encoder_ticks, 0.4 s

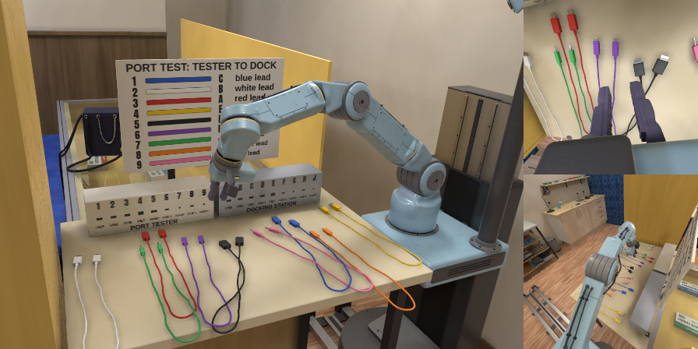R joints -3 47 12 55 -53 85 80, 740 38 144, 21 -28 -94, -98 -9 -19, 21. Torso joints 429. Base. Camera 1057 973 599, -39 -84 -38, -91 41 5
2015,2584,2185,2671,1445,3012,2955,21,429,0,0,2048

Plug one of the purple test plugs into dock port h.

2010,2740,2165,2441,1466,3077,2961,21,429,0,0,2048
